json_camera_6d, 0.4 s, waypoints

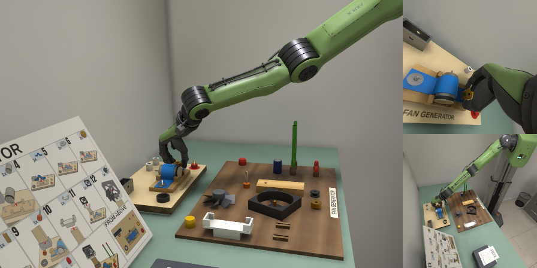R -70 82 1089, 18 87 46, -81 -14 57, 32, tips 15 24 125, 24 70 126, 7 70 125, -10 40 66. Base. Camera 428, -3 -96 -27
{"arm": {"position": [-0.070, 0.082, 1.089], "rotation": [-0.560, 0.477, -0.677, -0.809, -0.138, 0.571], "gripper": 0.032, "thumb": [0.015, 0.024, 0.125], "index": [0.024, 0.070, 0.126], "middle": [0.007, 0.070, 0.125], "ring": [-0.010, 0.040, 0.066]}, "base": [0.000, 0.000, 0.000]}

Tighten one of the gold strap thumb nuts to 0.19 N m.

{"arm": {"position": [-0.069, 0.084, 1.088], "rotation": [-0.095, 0.684, -0.723, -0.992, -0.004, 0.127], "gripper": 0.031, "thumb": [0.015, 0.024, 0.125], "index": [0.024, 0.070, 0.126], "middle": [0.006, 0.071, 0.124], "ring": [-0.010, 0.040, 0.065]}, "base": [0.000, 0.000, 0.000]}
